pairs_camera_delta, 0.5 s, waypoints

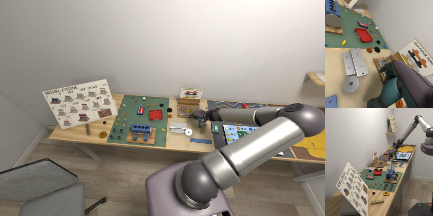R 234 99 934, -2 62 79, -60 -64 49, 56, tips 15 -2 125, 15 96 126, 6 43 74, -10 41 66, -21 39 60. Base. Camera 879, 0 -63 -78

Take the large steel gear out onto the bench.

position x=-23 y=+47 z=-39 rotation rx=-0.8 ry=+11.8 rz=+14.2 grip=-21 thumb thumb_x=+1 thumb_y=+17 thumb_z=+0 index index_x=+1 index_y=-16 index_z=+0 middle middle_x=+0 middle_y=+0 middle_z=-2 ring ring_x=+0 ring_y=+0 ring_z=-1 little little_x=+0 little_y=+0 little_z=-2 | base forward=+0 left=+0 turn_left=+0.0
